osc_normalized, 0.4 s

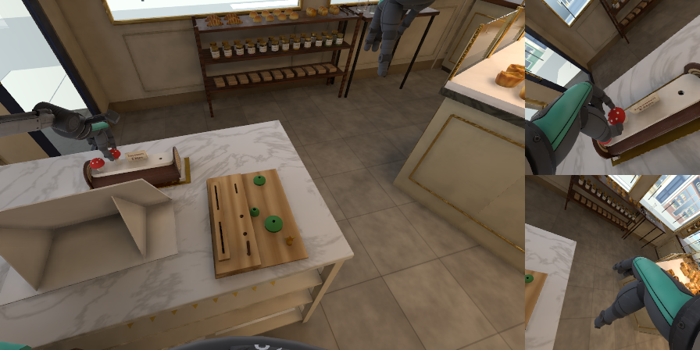R 589 -153 440, 0 0 -100, 100 0 0, 96, tips 15 -12 123, 21 106 124, 4 106 125, -13 107 122, -28 104 102. L 577 541 127, -1 0 -100, -93 -36 0, 20, tips 15 -22 124, 15 -69 125, 7 -44 68, -10 -41 61, -22 -41 55. Base. Camera 81 10 626, 67 8 -74, 12 -99 0

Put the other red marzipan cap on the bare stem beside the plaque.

[0.000, 0.000, 0.000, 0.000, 0.000, 0.000, -1.00, 0.000, 0.000, 0.000, 0.000, 0.000, 0.000, 0.000, 0.000, 0.000, 0.000, 0.000, 0.000, 0.000, 0.000, 0.000, 0.000, -0.008, -0.012, -0.024, -0.044, 0.000, 0.90, 0.000, 0.000, 0.000, 0.000, 0.000, 0.000, 0.000, 0.000, 0.000, 0.000, 0.000, 0.000, 0.000, 0.000, 0.000, 0.000, 0.000, 0.000]
